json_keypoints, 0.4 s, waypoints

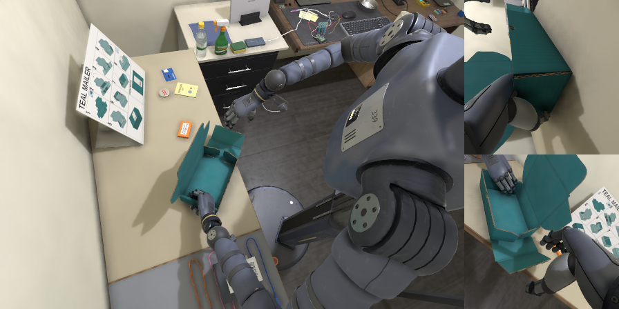R 395 -151 960, 5 6 -100, 66 75 8, 77, tips 15 1 125, 21 93 126, 4 93 125, -13 94 122, -27 94 108. L 435 194 842, 72 4 -69, -9 100 -3, 8, tips 15 -35 123, 21 -57 124, 4 -59 124, -12 -59 121, -28 -58 109. Base. Camera 313 380 1747, 6 -44 -90, -92 -38 12
{"right": {"points": [389.4, -158.7, 1079.4, 363.4, -187.6, 956.0, 427.0, -114.7, 963.6], "thumb": [14.7, 1.0, 124.8], "index": [21.2, 93.3, 126.0], "middle": [3.7, 92.8, 125.3], "ring": [-12.9, 93.5, 122.2], "little": [-27.3, 93.6, 107.6]}, "left": {"points": [349.1, 188.9, 924.8, 434.1, 208.0, 841.1, 436.6, 180.0, 842.0], "thumb": [14.6, -35.1, 123.5], "index": [20.8, -57.4, 124.2], "middle": [3.8, -58.9, 124.3], "ring": [-12.4, -58.6, 121.4], "little": [-27.6, -58.4, 109.3]}, "base": [0.0, 0.0, 0.000]}

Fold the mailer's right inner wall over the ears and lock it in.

{"right": {"points": [400.4, -139.4, 1074.9, 364.4, -167.8, 951.7, 446.9, -99.2, 958.7], "thumb": [14.8, -4.0, 124.6], "index": [21.2, 97.8, 125.7], "middle": [3.7, 97.8, 125.1], "ring": [-12.9, 98.4, 122.0], "little": [-27.4, 98.3, 105.8]}, "left": {"points": [345.6, 186.6, 914.1, 432.7, 212.3, 833.3, 435.6, 173.9, 833.4], "thumb": [14.7, -28.2, 123.8], "index": [20.8, -65.4, 124.7], "middle": [3.8, -66.3, 124.8], "ring": [-12.4, -66.8, 121.4], "little": [-27.9, -66.5, 109.3]}}
